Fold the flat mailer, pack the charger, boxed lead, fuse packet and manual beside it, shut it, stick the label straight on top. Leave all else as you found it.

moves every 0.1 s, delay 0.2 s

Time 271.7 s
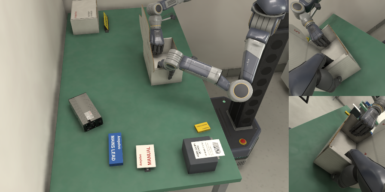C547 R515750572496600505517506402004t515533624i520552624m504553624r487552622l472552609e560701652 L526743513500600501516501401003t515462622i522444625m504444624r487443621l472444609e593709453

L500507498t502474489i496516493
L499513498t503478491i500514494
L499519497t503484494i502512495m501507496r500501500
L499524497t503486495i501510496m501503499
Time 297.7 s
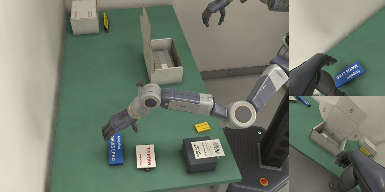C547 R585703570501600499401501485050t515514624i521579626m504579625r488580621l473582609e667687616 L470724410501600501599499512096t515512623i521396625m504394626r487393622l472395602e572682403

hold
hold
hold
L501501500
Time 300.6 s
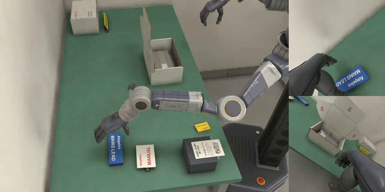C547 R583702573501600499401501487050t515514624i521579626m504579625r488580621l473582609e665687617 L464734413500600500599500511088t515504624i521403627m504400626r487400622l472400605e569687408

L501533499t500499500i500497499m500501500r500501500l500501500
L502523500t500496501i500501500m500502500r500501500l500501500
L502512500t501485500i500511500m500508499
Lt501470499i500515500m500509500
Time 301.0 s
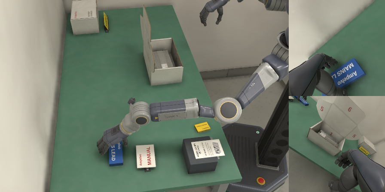C547 R582703573501600499401501487050t515514624i521579626m504579625r488580621l473582609e665687617 L464750413500600500599500512079t515499625i521405627m504404626r487404622l473406607e568692412

Lt502467497i500516499m500509500
Lt499515499i500492498m500496500
Lt499516499i500498498m499500500r500507500l499502501
Lt499526498i500492498m500493500r500500499l499497499
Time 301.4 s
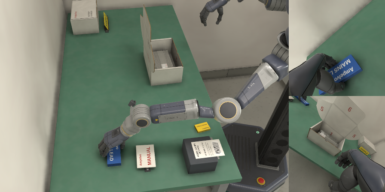C547 R582703573501600499401501487050t515514624i521579626m504579625r488580621l473582609e665687617 L464751413500600500599500512052t516480626i521413627m504412626r487405622l473408608e568692412

L501498500t500512499m500496500r500499500
Lt500506500
L501498500t500499500i500499500l500498499
hold
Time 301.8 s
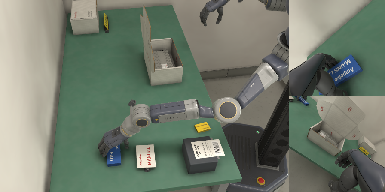C547 R582703573501600499401501487050t515514624i521579626m504579625r488580621l473582609e665687617 L464751413500600500599500512082t515502625i521406625m504405626r487405622l472405607e568692412

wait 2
Lt500495500i500506500m500505500r500504500l500506502
hold
Lt500495500r500504500l499506501
Lt500495500i500506500m500505500r500504500l499502500
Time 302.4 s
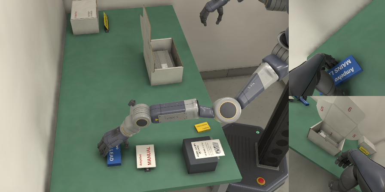C547 R582703573501600499401501487050t515514624i521579626m504579625r488580621l473582609e665687617 L464750413500600500599500512073t515497624i521410625m504409626r487408622l473413610e568692412

Lt500495500m500505500r500504500l499499499
Lt500495500i500506500m500505500r500505500
Lt500496500i500499500m500505500r500505500l499497498
Lt500496500i500498500m500505500r500505500l499497498
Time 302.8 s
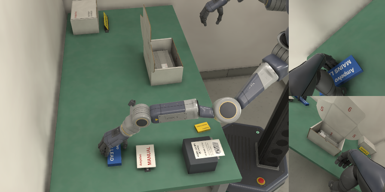C547 R582703573501600499401501487050t515514624i521579626m504579625r488580621l473582609e665687617 L464750413500600500599500512062t515492624i521416625m504414626r487413622l473418611e568692412

Lt500496500m500505500r500505500l499493498
Lt500496500m500500499r500505500l499492498
Lt500496500m500499500r500505500
Lt501500500i500501500m500501500
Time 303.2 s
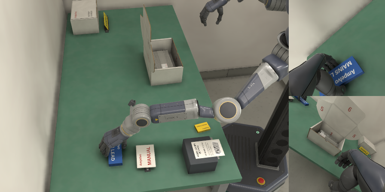C547 R582703573501600499401501487050t515514624i521579626m504579625r488580621l473582609e665687617 L464750413500600500599500512056t515488624i521414625m504419626r487419622l473414610e568692412

Lt500496500i500503500m500503500r500501500
Lt500491499i500505500m500504499r500502500
Lt500488499i500506500m500504499
Lt500490499
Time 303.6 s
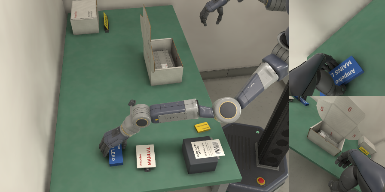C547 R582703573501600499401501487050t515514624i521579626m504579625r488580621l473582609e665687617 L464750413500600500599500512053t516486624i521417625m504419625r487420622l472410609e568692412

Lt500489499i500505500m500506500r501503499
hold
L502492500m500506499
L502480500r500502500
L503467501e501489489
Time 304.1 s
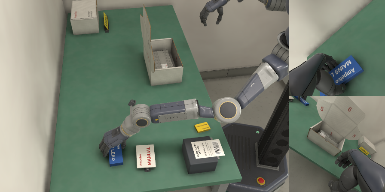C547 R582703573501600499401501487050t515514624i521579626m504579625r488580621l473582609e665687617 L464750413500600500599500512050t516485624i521419625m504420626r488421621l472410609e569692412

L505458503e502487486
L514461510502501501500e509495483
L527472519503502501500
L537482526504503501500
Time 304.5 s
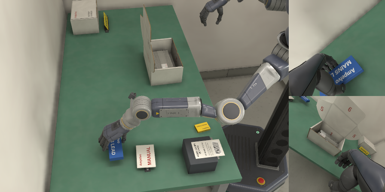C547 R582703573501600499401501487050t515514624i521579626m504579625r488580621l473582609e665687617 L466736414499600500599501512050t516485625i521419625m504420625r487421622l472410609e571689405

L541486529505503502500
L542488531505503502500
L542489531504503502500t498489498e525518492
L542489531504504502500e523516494
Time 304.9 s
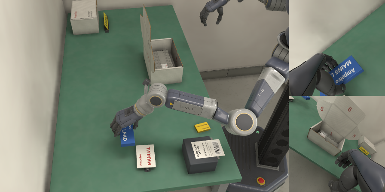C547 R582703573501600499401501487050t515514624i521579626m504579625r488580621l473582609e665687617 L481728425496600506600503508050t516485625i521419625m504420625r487421622l472410609e584697399

L542489531505504502500e522516498
L541488530505503501500
L541488530505503501500
L542489531505504502500
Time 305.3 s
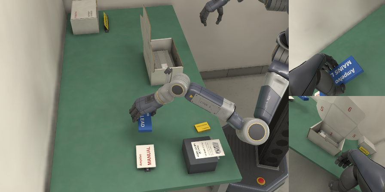C547 R582702573501600499401501487050t515514624i521579626m504579625r488580621l473582609e665687617 L499723439493599513600507503050t515485624i521419625m504420625r487421622l472410609e594705397

L542489531505504502500e517514504
L542488531505503502500e514511504
L541488530504503502500
L539489531504503501500
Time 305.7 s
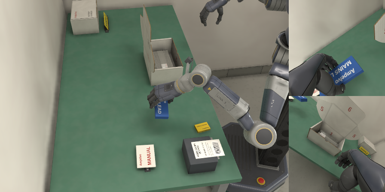C547 R582703573501600499401501487050t515514624i521579626m504579625r488580621l473582609e665688617 L517718453490598520599510499050t515485624i521419625m504420625r487421622l472410609e602711399

L536490533504503501500
L528492536
L519495539500500499500e474497512
L509498543499498498500e459490517
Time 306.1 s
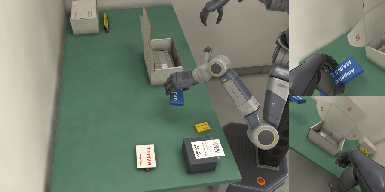C547 R583703573501600499401501487050t515514624i521579626m504579625r488580621l473582609e664687617 L534713467488596525599513496050t515485624i521419625m504420625r487421622l472410609e603716404

L499500546497497498500t500488499e448486526
L492501549496497497500e444483535
L489502550495496497500e448481543
L489502551495495497500e456480548
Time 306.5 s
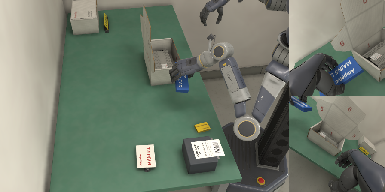C547 R582703573501600499401501487050t515514624i521579626m504579625r488580621l473582609e664687617 L536713487490597522599510499050t515485624i521419625m504420625r487421622l472410609e582710415

L490502552495496498500e463479551
L490502552495496498500e471479553
L490502551495496497500e478480554
L490502551495496497500e484479555
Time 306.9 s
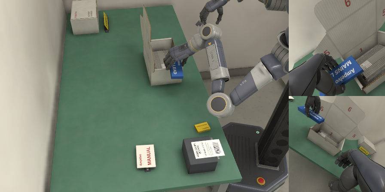C547 R582703573501600499401501487050t515514624i521579626m504579625r488580621l473582609e665687617 L530714509493599513600506505050t515485624i521419625m504420625r487421622l472410609e565701437

L489503551495496498500e490478555
L489502550495496498500e496476555
L489502550495495497500e502474556
L491502538497497498500
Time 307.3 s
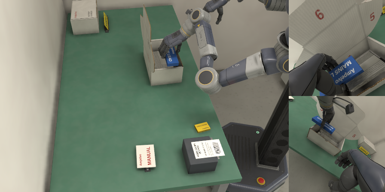C547 R582703573501600499401501487050t515514624i521579626m504579625r488580621l473582609e665687617 L525716532498600504599502512050t515485624i521419625m504420625r487421622l472410609e560691462

L496501517499499500500
hold
hold
hold
